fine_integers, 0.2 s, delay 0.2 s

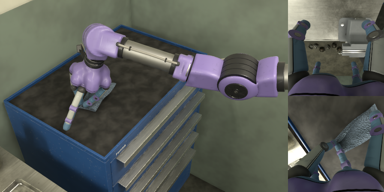R 779 -639 988, 27 -13 -95, -86 40 -30, 0, tips 0 -10 183, 126 0 172, 0 8 182, -126 0 172. L 737 21 1058, 0 0 -100, 6 -100 0, 195, tips 0 110 179, 110 0 179, 0 -110 179, -110 0 179. Camera 692 221 1723, -10 -76 -65, -99 13 0
77946,-63904,98835,-15870,24951,-3882,0,0,-1047,18253,12635,-3,17154,-6,763,18213,-12614,0,17180,73693,2132,105821,-31402,-917,-2,19540,0,10979,17881,10987,4,17877,-1,-10986,17877,-10987,0,17877

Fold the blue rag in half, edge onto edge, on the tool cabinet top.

77925,-63864,98788,-15891,24950,-3837,266,0,-1447,17853,13935,-3,16255,-7,1563,18013,-14049,0,16173,73697,2125,105798,-31402,-918,-1,19540,0,10979,17881,10987,4,17877,-1,-10987,17877,-10987,0,17877
